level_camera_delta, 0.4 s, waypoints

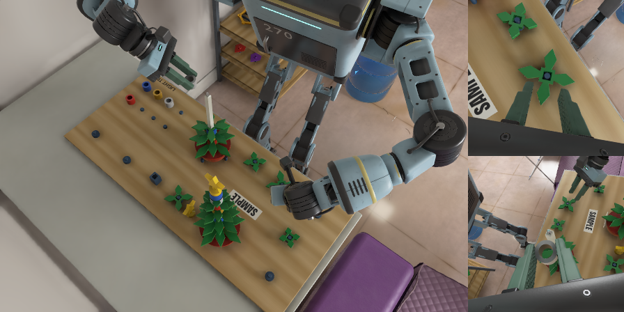R -112 681 612, 69 72 -12, -18 1 -98, 27. L 140 940 438, -6 85 52, 100 1 9, 35. Base. Camera 1007, 0 86 50, 100 1 0

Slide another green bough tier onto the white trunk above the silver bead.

R539507488500500500490 L499536501500501500500 B500500500
